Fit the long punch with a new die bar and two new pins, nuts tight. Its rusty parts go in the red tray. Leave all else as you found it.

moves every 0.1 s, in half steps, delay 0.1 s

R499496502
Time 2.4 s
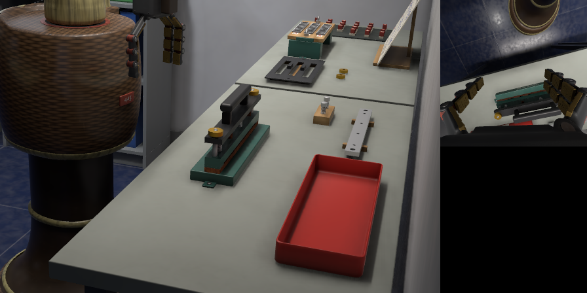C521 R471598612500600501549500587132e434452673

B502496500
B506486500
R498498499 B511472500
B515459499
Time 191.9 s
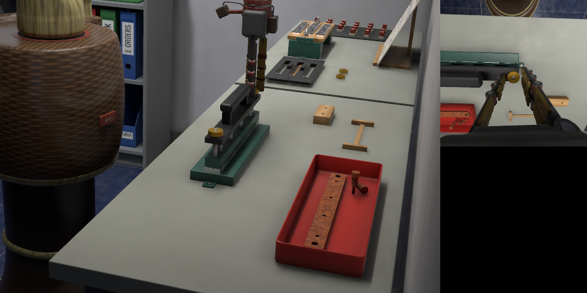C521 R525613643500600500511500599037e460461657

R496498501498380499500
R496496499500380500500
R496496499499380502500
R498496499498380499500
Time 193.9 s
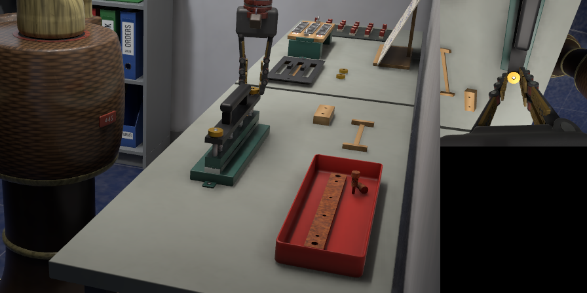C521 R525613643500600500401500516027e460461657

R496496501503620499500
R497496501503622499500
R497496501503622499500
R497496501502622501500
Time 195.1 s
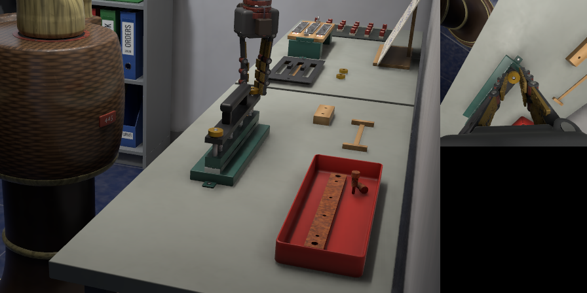C521 R525613643500600500596500529027e460461657

R498496499503620499500
R498496499501620498510
R498496499500622500500
R496496499500614500500
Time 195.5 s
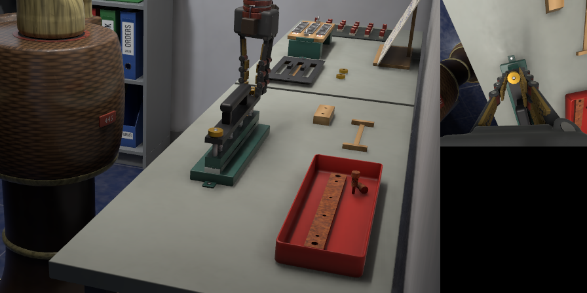C521 R525613643500600500583500444029e461461657

R496496499501572498500
R496496499501526498500
hold
R498498499500500500500
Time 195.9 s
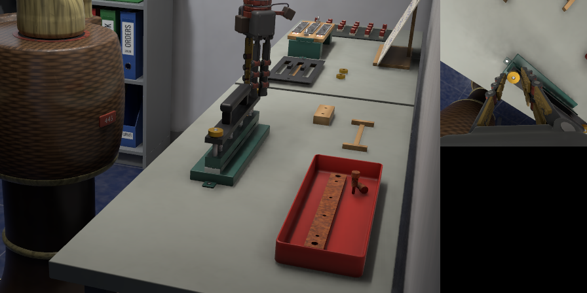C521 R525613643500600500542500409037e460461657

hold
hold
R496496501500450500500
R496496501500400500500
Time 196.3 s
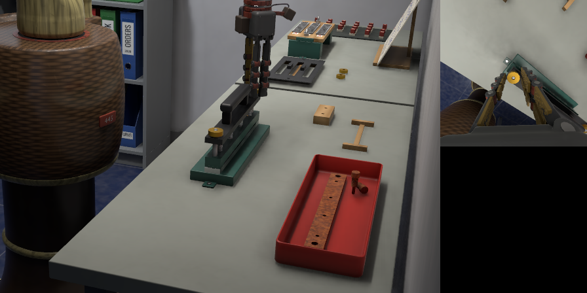C521 R525613643500600500542500409037e461461657

R496496499500380500500
R498496499500380500500
R498496499498378499500
R498498499498378499500
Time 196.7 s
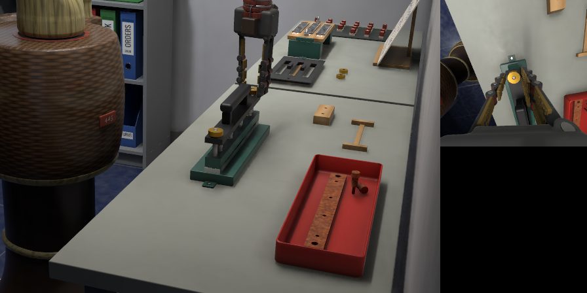C521 R525613643500600500594500466037e460461657

R496498499498380499500
R496496499499380502500
R498496499499378502500
R498496499500378500500
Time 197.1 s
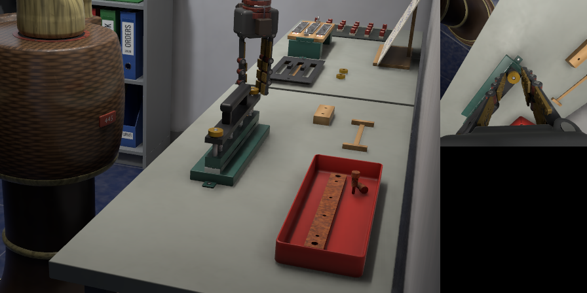C521 R525613643500600500585500552037e460461657

R498498499500378500500
R496496499498380499500
R498496499498380499500
R498496499500378500500
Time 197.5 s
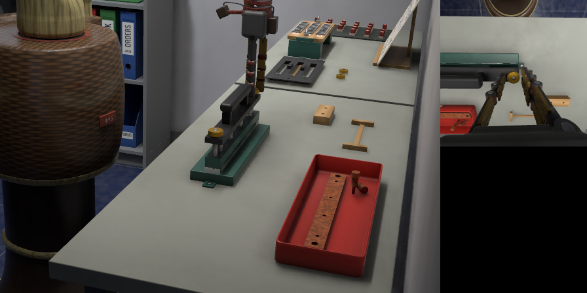C521 R525613643500600500513500599037e460461657

R498498499500378500500
R496498499498380499500
R496496499498380499500
R498496499500378500500
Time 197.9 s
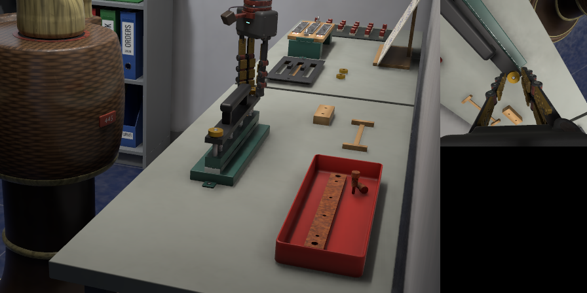C521 R525613643500600500431500572037e460461657

R498496499500378500500
R498496499498380499500
R496496499498380499500
R496496501498378499484
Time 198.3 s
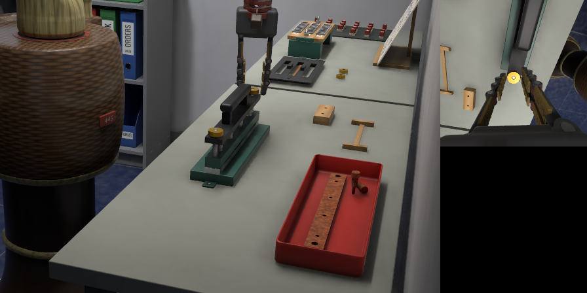C521 R525613643500600500400500491037e460461657

R498498499500378500500
R498496499500386500500
R498496499500428500500
R496496499500482500500
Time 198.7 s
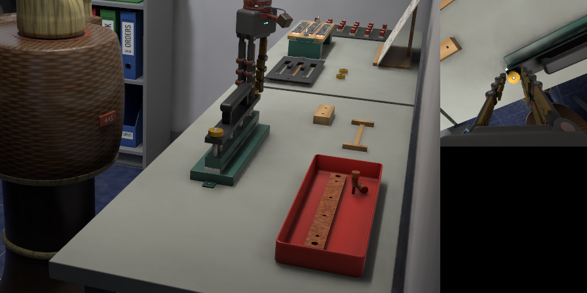C521 R525613643500600500443500418037e460461657

R496498499500546500500
R496498499500594500500
R496498499500616500500
R496498499500620500492
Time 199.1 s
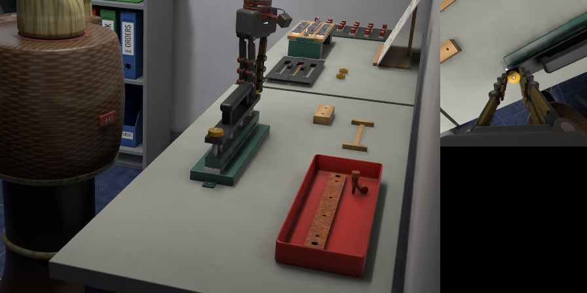C521 R525613643500600500426500433027e460461657

R496498499501620498500
R496498499503620499500
R496498499503620499500
R496498499502622501500
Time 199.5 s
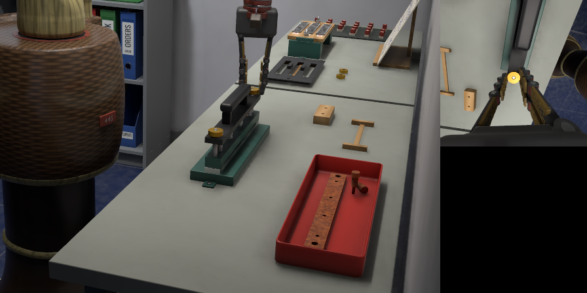C521 R525613643500600500401500515027e460461657

R496498501500620500500
R496498501500620500500
R496498501503620499500
R497498501503620499500
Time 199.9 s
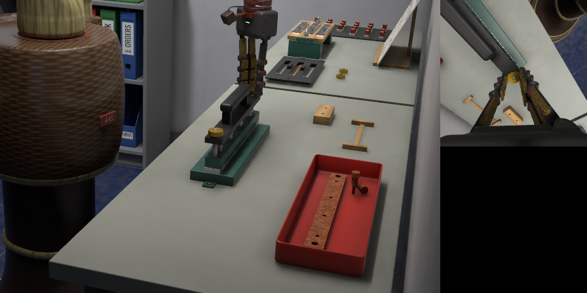C521 R525613643500600500449500586027e460461657

R497498501502620501500
R497498501502622501500
R498496499501622498500
R498496499501620498500
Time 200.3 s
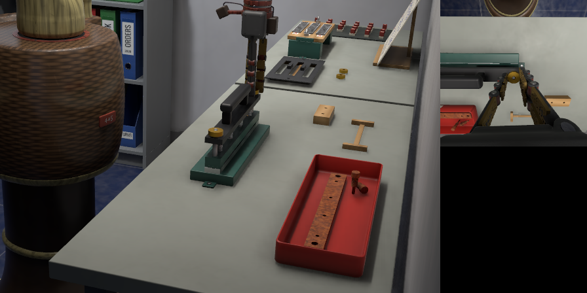C521 R525613643500600500535500594027e461461657

R498496499503620499500
R498496499503620499500
R498496499501620498500
R498496499501620498500
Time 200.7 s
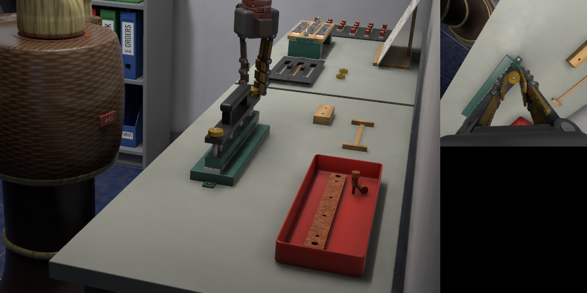C521 R525613643500600500595500532027e460461657

R498496499503620499500
R498496499503620499500
R498496499501620498500
R498496499500620500510
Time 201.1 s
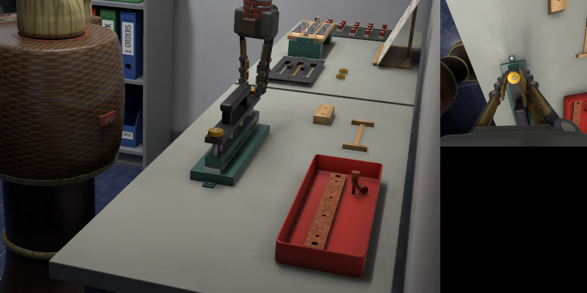C521 R525613643500600500585500447027e461461657

R496496499500620500500
R496496499501612498500
R496496499501572498500
R496496499500520500500
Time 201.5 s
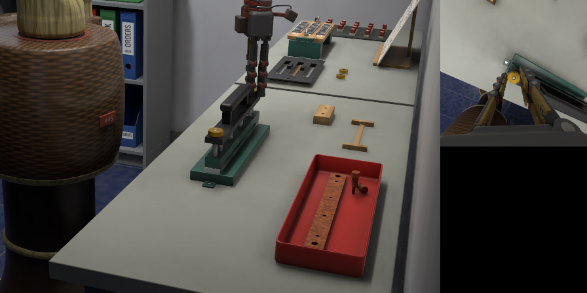C521 R525613643500600500515500401033e460461657

R498498499500456500500
R500498500500406500500
R498498499500384500500
R496496499500380500500
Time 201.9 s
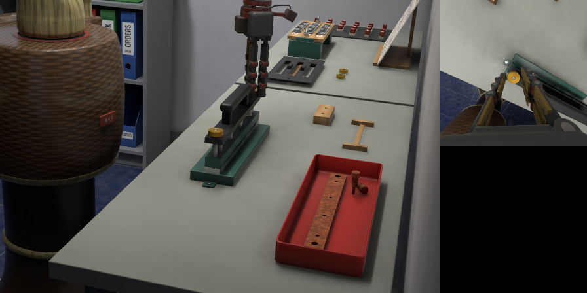C521 R525613643500600500537500407037e461462657

R496496499498380499500
R496496499498378499500
R497496501497378501500
R498496499499380502500
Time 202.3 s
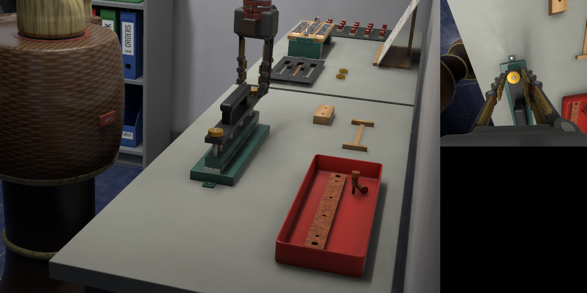C521 R525613643500600500595500470037e460461657

R498498499500380500500
R496498499500380500500
R496496499500380500500
R498496499498380499500
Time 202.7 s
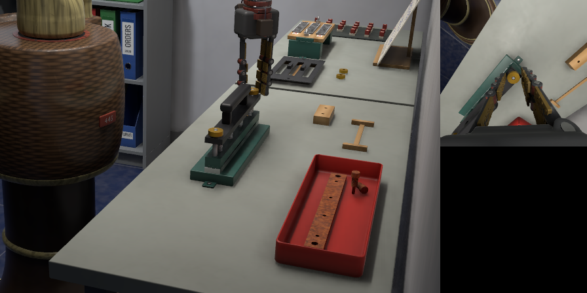C521 R525613643500600500583500555037e461462657

R498496499498380499500
R496496499500380500500
R498496499500380500500
R498498499498380499500
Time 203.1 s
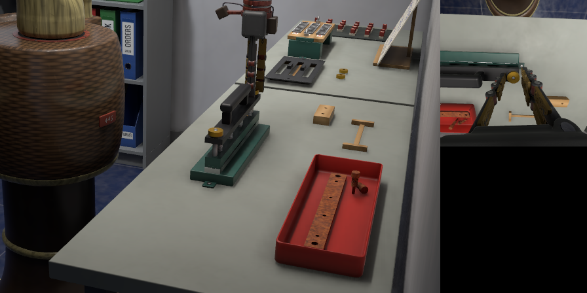C521 R525613643500600500510500599037e460461657

R498498499498380499500
R496496499498380499500
R496496499498380499500
R496496499499380502500
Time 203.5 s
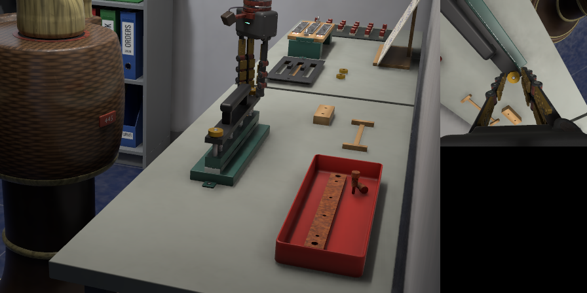C521 R525613643500600500429500571037e460461657

R498498499499380502500
R498498499498380499500
R497496501498380499500
R496496501500380500484
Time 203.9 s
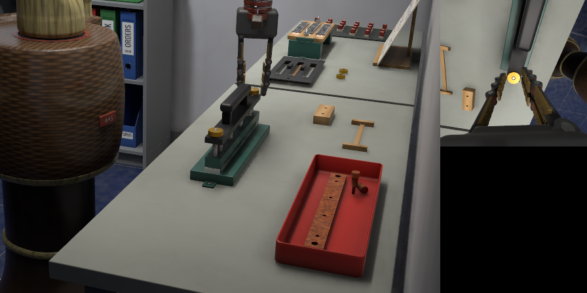C521 R525613643500600500400500490037e461462657

R498496499500380500500
R498498499500388500500
R498496499500428500500
hold
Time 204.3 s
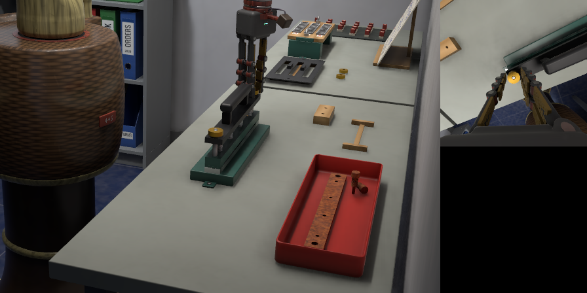C521 R525613643500600500443500418032e461462657

hold
hold
R498496499501500498492
hold
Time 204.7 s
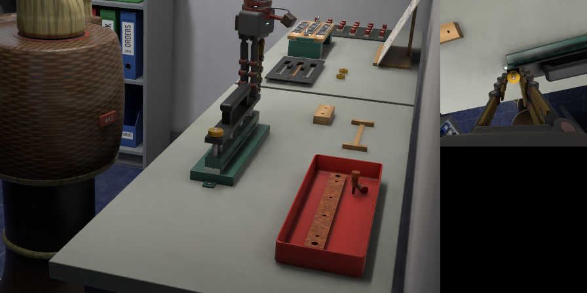C521 R525613643500600500453500412027e461462657

hold
R498496499500550500500
R498496499500598500500
R498496499502620501500
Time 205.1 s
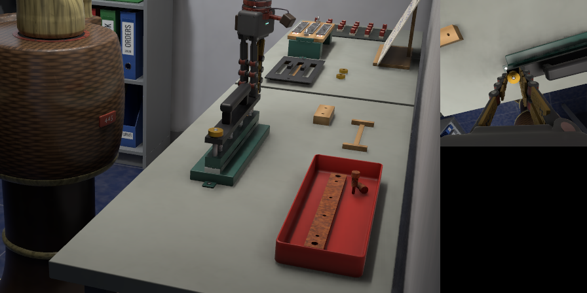C521 R525613643500600500441500419027e461462657

R498496499503620499500
R498496499501622498500
R498496499501622498500
R498494499503622499500
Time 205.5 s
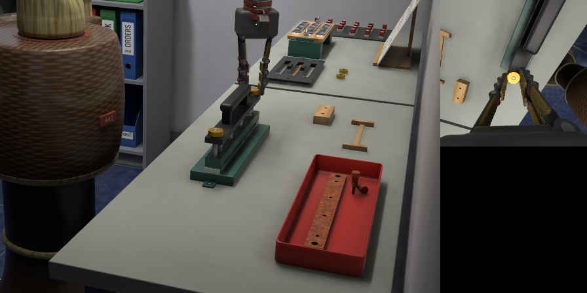C521 R525613643500600500400500494027e461462657

R498494499503620499500
R498494499501620498504
R498494499501622498500
R498494499501622498500
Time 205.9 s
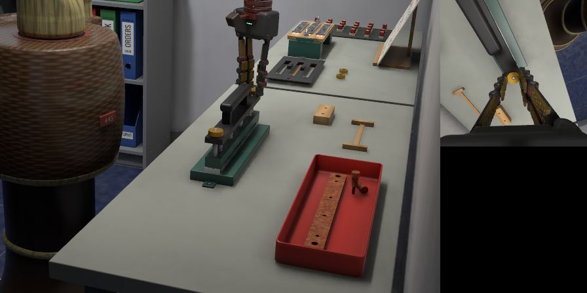C521 R525614643499600500432500574027e461462657

R498494499501622498500
R498494499501622498500
R498494499501622498500
R496494499501620498500
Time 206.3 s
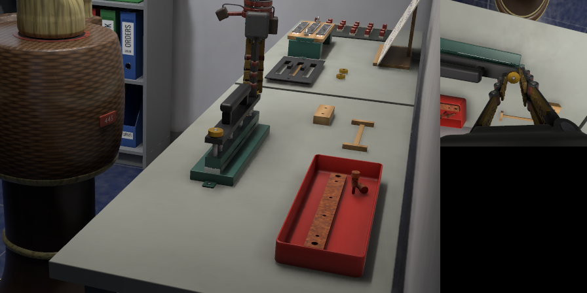C521 R525614643499600500516500599027e461462657

R496494499501620498500
R498494499501622498500
R498494499501622498500
R498494499501622498500
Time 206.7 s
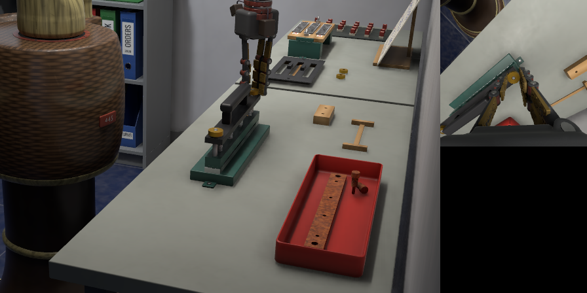C521 R525614643500600500587501550027e461462657

R496494499501622498500
R496494499501620498500
R496494499501620498510
R496494499501622496500
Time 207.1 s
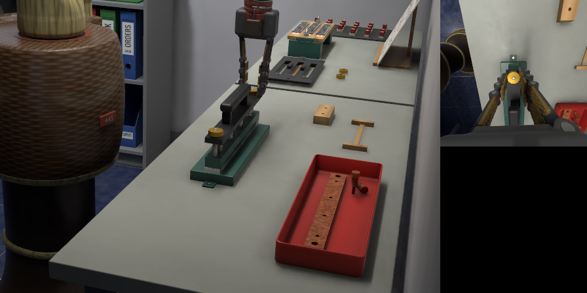C521 R525614643499600500593501464027e461462657

R496494499501614496500
R498494499501572498500
R498494499500518500500
R497494501500454500500
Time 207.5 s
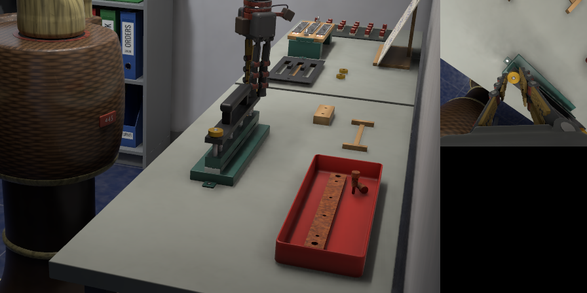C521 R525614643500600500544500410028e461462657

R496498501498406499500
R496498499498384499500
R496496499500378500500
R498496499500378500500
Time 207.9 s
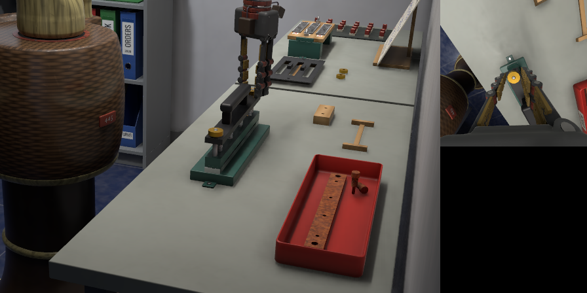C521 R525613643500600500584500446037e460462657

R498498499500380500500
R498498499498380499500
R496496499498378499500
R496496499499378502500
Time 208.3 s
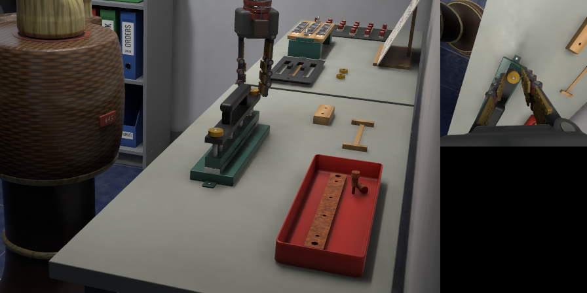C521 R525613643500600500595500532037e460462657

R496496499499378502500
R498498499500380500500
R498496499498380499500
R498496499498378499500
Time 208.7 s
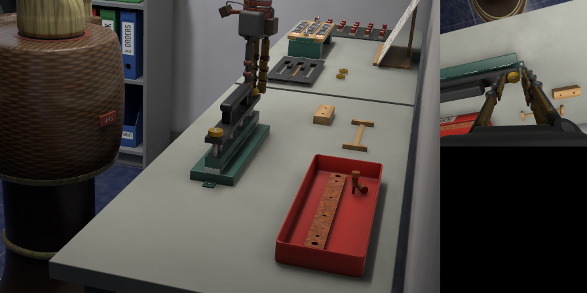C521 R525613643500600500534500594037e461462657

R497496501500378500500
R496498499500380500500
R496496499498380499500
R496496499498378499500
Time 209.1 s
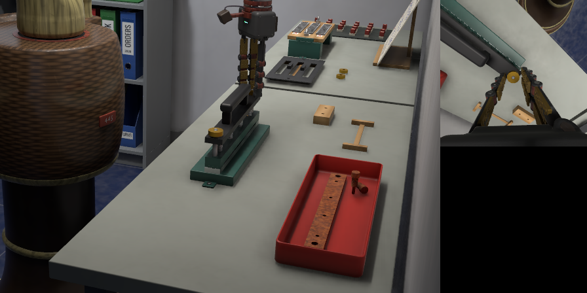C521 R525613643500600500448500586037e461462657

R498496499500378500500
R498498499500378500500
R498498499498380499500
R498496499498380499500
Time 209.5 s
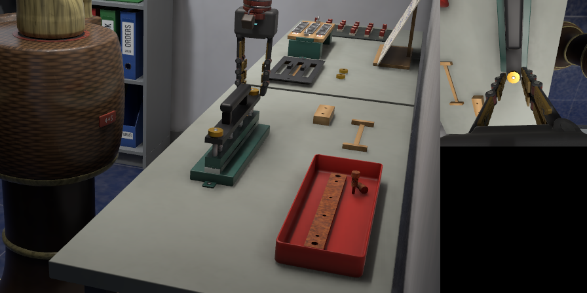C521 R525613643500600500401500513037e460462657

R498496499498378499481
R498496499500378500500
R496496501500388500500
R496496499500428500500
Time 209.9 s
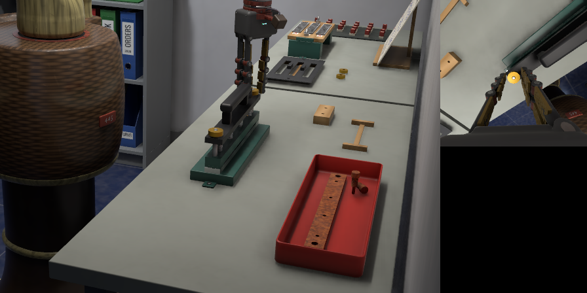C521 R525613643500600500428500431037e461462657

R496498499500480500500
R498498499500546500500
R498496499500596500500
R498496499500618500500
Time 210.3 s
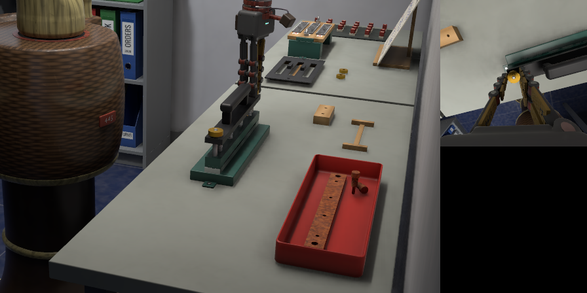C521 R525613643500600500441500419028e461462657

R497496497500622500500
R496496499501622498500
R496496499501620498500
R496496499501620498500
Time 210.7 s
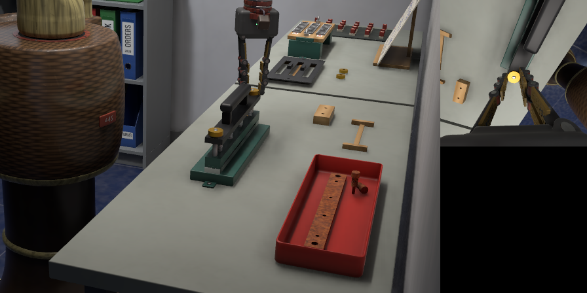C521 R525613643500600500400500494027e460462657

R496496499503622499500
R496496499503622499500
R496496499500622500500
R496496499500622500500
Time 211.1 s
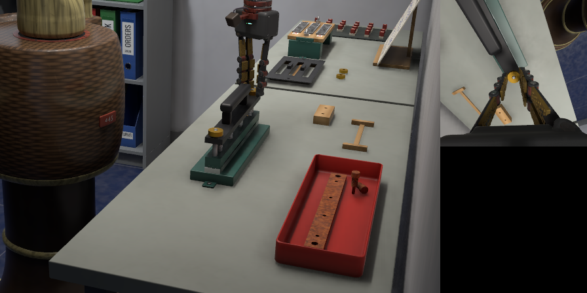C521 R525613643500600500433500574027e460462657

R496496501502622501500
R496496501503620499500
R496496501503620499500
R496496501503622499500
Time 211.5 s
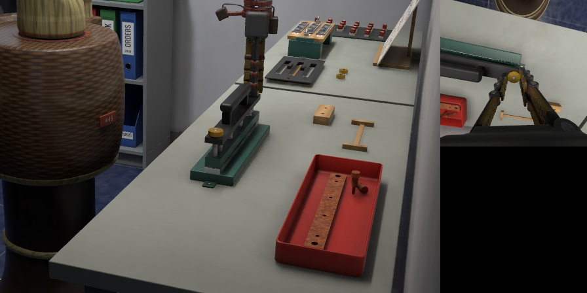C521 R525613643500600499515501599027e460462657

R496496501503622499500
R497496501503622499500
R497496501503622499500
R497494501503620499500
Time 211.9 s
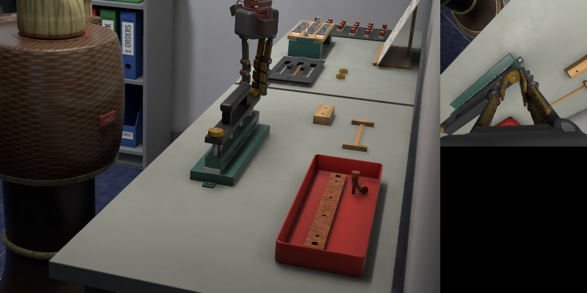C521 R525613643499600499587501550027e461462657

R497494501503620497500
R497494501501622496500
R497494501501622498500
R500494500501622498500
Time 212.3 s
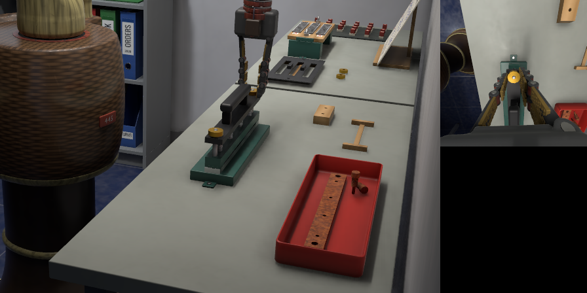C521 R525613643500600500593500465027e460462657

R498496499501620498500
R497496497501600498500
R494496498500576500500
R494496498500554500500
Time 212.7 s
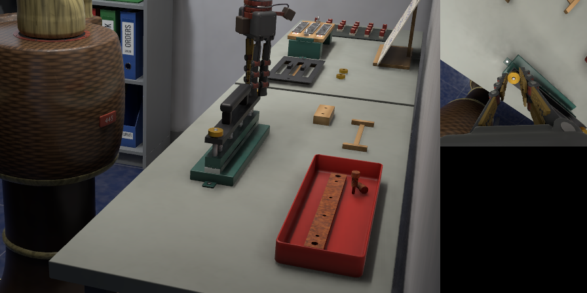C521 R526613643501600500539500408027e460462657

R496496501500538500500
R498496499500520500500
hold
hold
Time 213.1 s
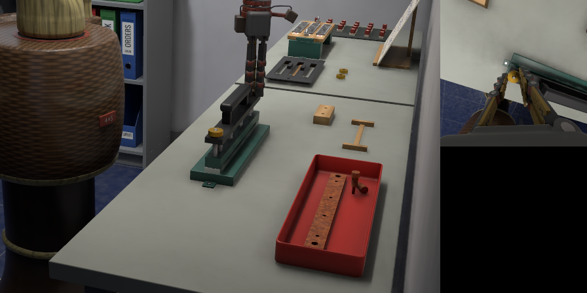C521 R525613643500600500512500401027e460462657

R499496497500502500510
hold
hold
hold
hold
